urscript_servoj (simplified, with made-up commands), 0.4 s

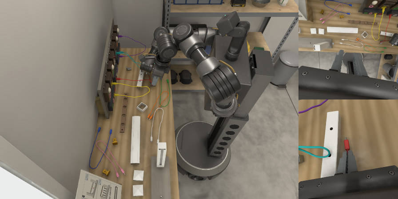R joints 90 3 -145 80 -73 -7 68, 558 -313 796, 14 -63 -77, -98 -22 0, 2. L joints 166 29 -123 109 -77 52 -21, 413 250 1333, 20 0 -98, 0 -100 0, 26. Torso joints 736. Base. Camera 316 911 2101, 11 -58 -81, -98 -18 0
right: servoj([1.5772, 0.0479, -2.5239, 1.3987, -1.2739, -0.1173, 1.1884])
right: rq_move(250)
left: servoj([2.8939, 0.4978, -2.1478, 1.8940, -1.3519, 0.9062, -0.3641])
left: rq_move(194)
set_torso([0.736])
set_base([0.000, 0.000, 0.0000])

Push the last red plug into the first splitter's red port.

right: servoj([1.5889, 0.0641, -2.5148, 1.4580, -1.2866, -0.1356, 1.2252])
right: rq_move(255)
set_base([0.000, 0.000, 0.0005])
